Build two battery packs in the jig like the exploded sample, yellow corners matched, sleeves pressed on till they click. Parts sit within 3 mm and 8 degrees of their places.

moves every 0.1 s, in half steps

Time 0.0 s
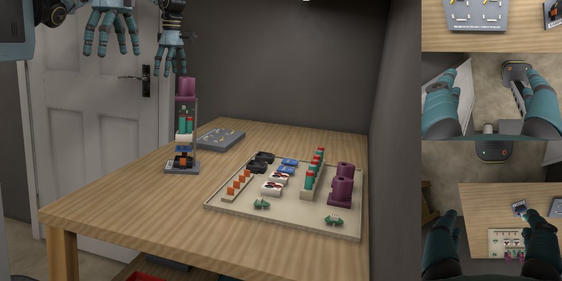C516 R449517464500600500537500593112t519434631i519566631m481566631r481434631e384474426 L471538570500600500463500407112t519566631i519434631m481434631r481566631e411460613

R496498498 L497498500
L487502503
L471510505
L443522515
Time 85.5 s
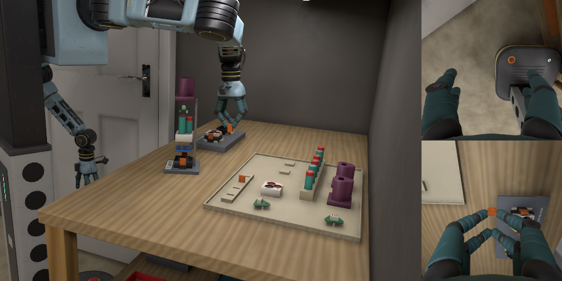C516 R523574545508600496407509537011t519487631i519514631m481505629r481493628e505497472 L384666606500600500564500423112t519566631i519434631m481434631r481566631e338550611

R471498652501498494500
R471500646501498494500
R473504635501498494500
R478516610501498494500
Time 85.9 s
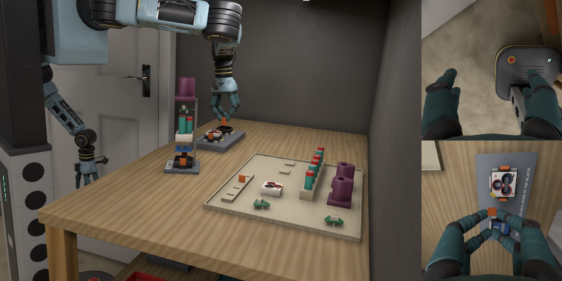C516 R519574569511599495407512536011t519487631i519514631m481505629r481493628e509499496 L384666607500600500564500423112t519566631i519434631m481434631r481566631e338550611

R484530579
R491538546500500497500
R495536519500500497500
R500526503
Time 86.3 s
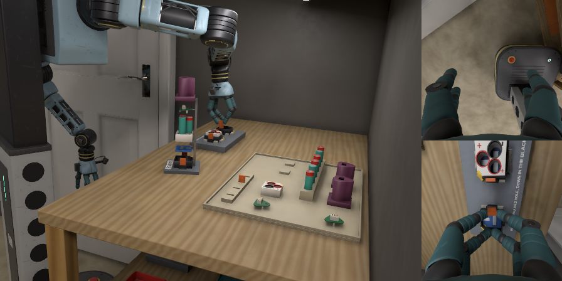C516 R517579578512599494408514536011t519487631i519514631m481505629r481493628e508502507 L384666607500600500564500423112t519566631i519434631m481434631r481566631e338550611

hold
hold
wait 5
R499498496
hold
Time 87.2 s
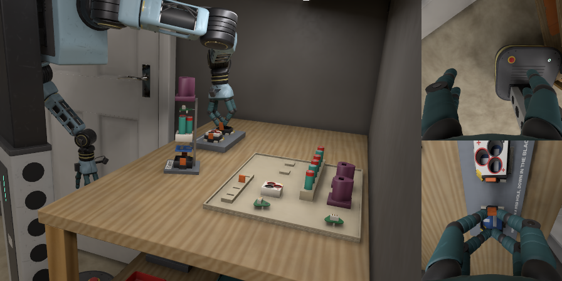C516 R518581577513599495408514536011t519487631i519514631m481505629r481493628e508503507 L384666607500600500564500423112t519566631i519434631m481434631r481566631e338550611

hold
hold
hold
R501500502501502502500
R504500505501504502500
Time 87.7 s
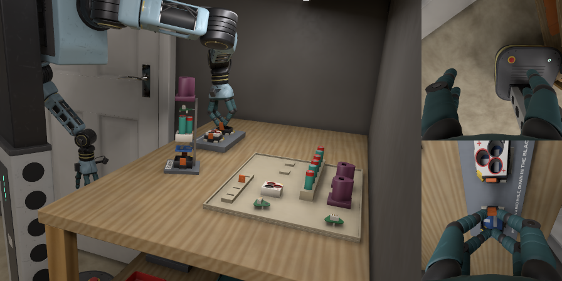C516 R518581577513599495408514536011t519487631i519514631m481505629r481493628e508503507 L384666607500600500564500423112t519566631i519434631m481434631r481566631e338550611

R505502506
R504502505
R501504502
R500506500
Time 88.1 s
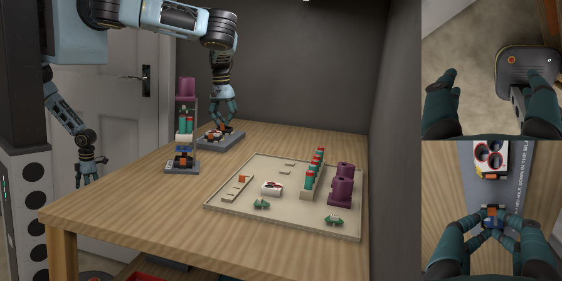C516 R519582578512599495408513537011t519487631i519514631m481505629r481493628e508504508 L384666607500600500564500423112t519566631i519434631m481434631r481566631e338550611

R497506500
R494504499501500502500
R499502498505500509500
R503502495508500517500
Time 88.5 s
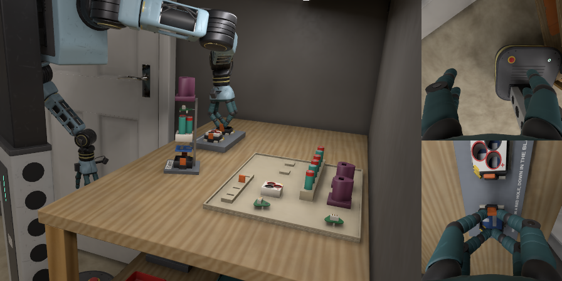C516 R518582579511599495408512537011t519487631i519514631m481505629r481493628e508504508 L384666607500600500564500423112t519566631i519434631m481434631r481566631e338550611

R508502494509500521500
R507502492508500519500
hold
hold
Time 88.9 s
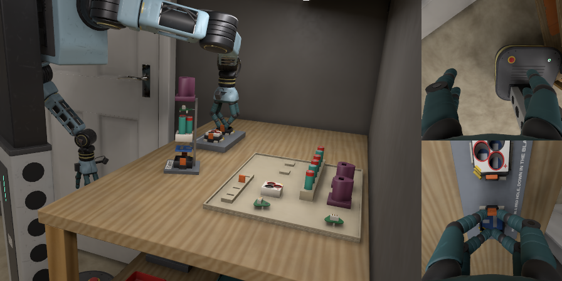C516 R519583578500600500407500538011t519487631i519514631m481505629r481493628e508505505 L384666606500600500564500423112t519566631i519434631m481434631r481566631e338550611

hold
hold
R499500498t500506498i500490497m500496498r500505499
Rt500502499i500497499m500499499r500502499
R499502498t500499500i500501500m500501500r500499500
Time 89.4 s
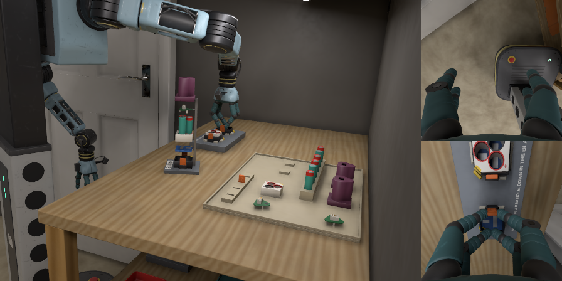C516 R519583578500600500407500538012t519487631i519515631m481506629r481493629e508506505 L384666607500600500564500423112t519566631i519434631m481434631r481566631e338550611

Rt500497500i500503500m500503500r500497500
R499500498t500495500i500505500m500505500r500495500
R499496498501502502500t500494500i500506500m500510501r500492501
R500480497502504499500t500496500i500503500m500510502r500492502e503486495
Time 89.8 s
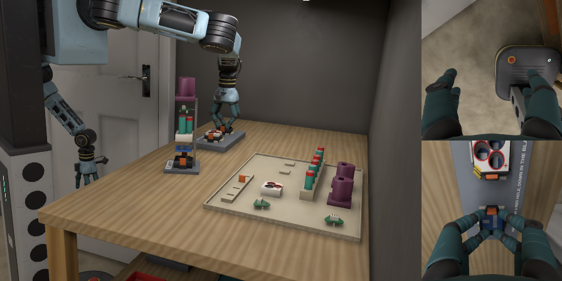C516 R519583578500600500407500538019t519483631i519519631m481509629r481490629e508506505 L384666607500600500564500423112t519566631i519434631m481434631r481566631e338550611

R504460492503510497500t500496500i500502500m500510502r500490502e507476487
R520434477504516492500i500501500m500507501
R540422455505524491500
R569430426507528489500m500503500
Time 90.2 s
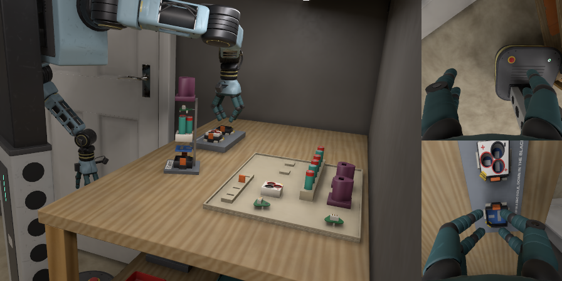C516 R522575575503600502411502545027t519478631i519522631m481521631r481479631e509501500 L384666607500600500564500423112t519566631i519434631m481434631r481566631e337551611

R591450403507532489500
R607472388507532489500
R614488383507532489500r500499500e489486406
R615496382508532488500
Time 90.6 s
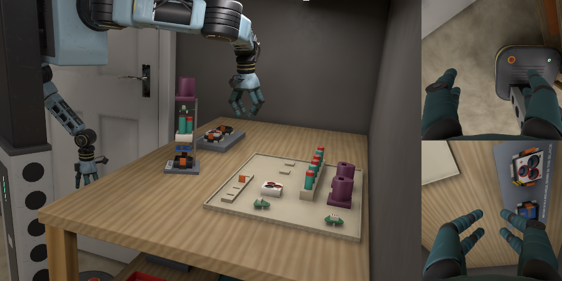C516 R539568558510599506421505561027t519478631i519522631m481522631r481479631e509498484 L384666606500600500564500423112t519566631i519434631m481434631r481566631e337551611

R615498382508532488500
R615498379508532488500
R615498379508530488500
R614498380511530488500
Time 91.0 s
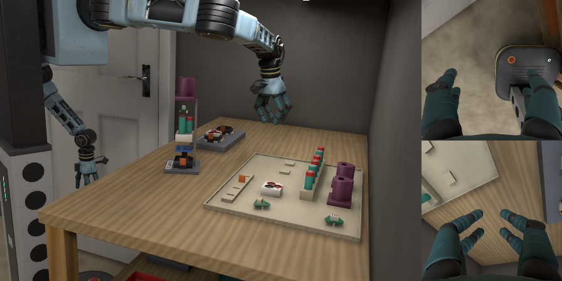C516 R558568538517598508433505574027t519478631i519522631m481522631r481478631e505497472 L384666606500600500564500423112t519566631i519434631m481434631r481566631e338550611

R615498382511530488500
R614500380511532488500e488498476
R610500385513532487500
R598506398514532489500
